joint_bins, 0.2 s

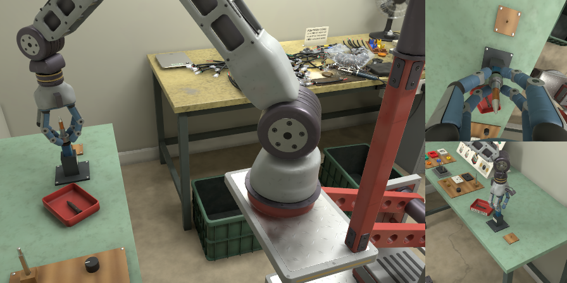R joints 33 32 98 0 50 131, 778 -311 123, 0 1 -100, -96 -27 0, 14, tips 19 -15 147, 18 15 147, -18 15 147, -18 -15 146. Torso joints 367. Camera 665 598 613, -27 -81 -52, -95 31 0

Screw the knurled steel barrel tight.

128 128 128 128 129 44 29 128 128 128 128 128 128 128 128 128 128 128 128 128
